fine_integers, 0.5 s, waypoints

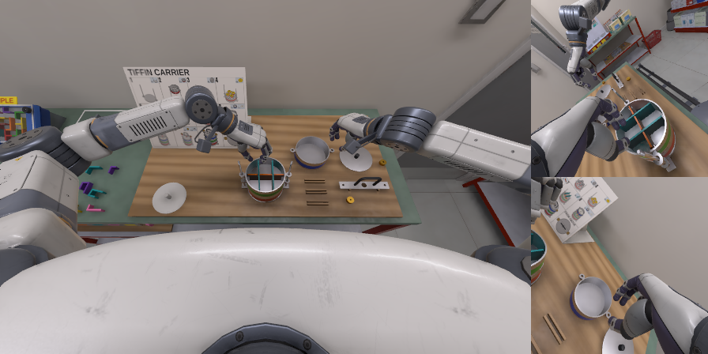R 471 -236 189, 12 -3 -99, 92 37 10, 28, tips 15 25 124, 24 68 125, 6 68 125, -10 40 66, -22 39 60. L 420 30 173, -4 -8 -100, 5 100 -8, 20, tips 15 -29 124, 23 -64 125, 6 -65 125, -10 -41 61, -21 -40 55. Base. Head 0 63. Camera 113 0 647, 45 0 -89, 0 -100 0
47141,-23609,18929,16986,25007,605,2792,1512,2527,12442,2398,6849,12514,585,6790,12505,-1017,3998,6600,-2169,3867,5975,42038,2959,17330,-787,-31043,1280,2032,1517,-2915,12399,2330,-6430,12496,593,-6465,12516,-985,-4128,6089,-2144,-3991,5521,0,0,0,8,11007

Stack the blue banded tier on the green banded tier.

47069,-20760,14959,20495,20983,1670,2759,1526,2511,12443,2396,6856,12513,583,6797,12502,-1025,4023,6555,-2144,3861,5974,43756,12236,23865,4199,-30839,687,2059,1465,-2890,12404,2339,-6438,12495,594,-6561,12521,-981,-4119,6393,-2057,-3855,5799,1,-10,2,17,11004
